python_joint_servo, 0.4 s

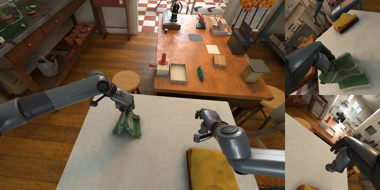R joints 29 97 -88 142 -19 -56 115, 394 -263 936, 16 -3 -99, 98 -11 17, 50, tips 17 14 124, 27 80 125, 6 80 124, -16 80 121. L joints 41 56 -57 111 90 -57 -46, 473 82 918, -1 0 -100, 10 99 0, 6, tips 16 -31 124, 24 -53 125, 6 -54 125, -13 -48 121. Torso joints 746. Base. Head 0 52. Camera 126 0 1493, 62 0 -79, 0 -100 0
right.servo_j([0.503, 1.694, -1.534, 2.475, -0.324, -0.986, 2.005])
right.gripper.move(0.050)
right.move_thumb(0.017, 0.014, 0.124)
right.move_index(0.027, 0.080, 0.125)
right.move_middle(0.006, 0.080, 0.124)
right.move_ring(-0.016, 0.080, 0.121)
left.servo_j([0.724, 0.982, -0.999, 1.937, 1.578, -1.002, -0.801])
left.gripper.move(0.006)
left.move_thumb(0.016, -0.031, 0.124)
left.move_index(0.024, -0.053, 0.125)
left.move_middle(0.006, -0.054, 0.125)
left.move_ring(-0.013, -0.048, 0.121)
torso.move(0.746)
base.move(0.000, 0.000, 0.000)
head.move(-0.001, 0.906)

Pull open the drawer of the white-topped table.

right.move_index(0.027, 0.080, 0.124)
left.servo_j([0.763, 1.033, -0.939, 2.014, 1.631, -1.060, -0.739])
left.gripper.move(0.000)
left.move_thumb(0.019, -0.055, 0.117)
left.move_index(0.023, -0.042, 0.121)
left.move_middle(0.006, -0.047, 0.122)
head.move(0.001, 0.906)
